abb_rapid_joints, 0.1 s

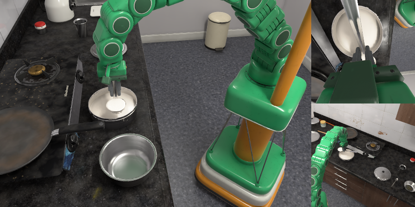R joints -63 15 3 13 -7 27 105, 431 606 135, 4 -6 -100, -70 -71 1, 16. Camera -126 1096 750, 44 -58 -68, -80 -60 0
MoveAbsJ [-62.9,15.4,2.5,13.5,-7.3,27.1,105.2], vmax, fine, tool0;
g_MoveTo 15.5;

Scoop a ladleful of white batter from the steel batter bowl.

MoveAbsJ [-64.6,15.5,1.5,13.4,-5.0,27.4,111.4], vmax, fine, tool0;
g_MoveTo 0.0;
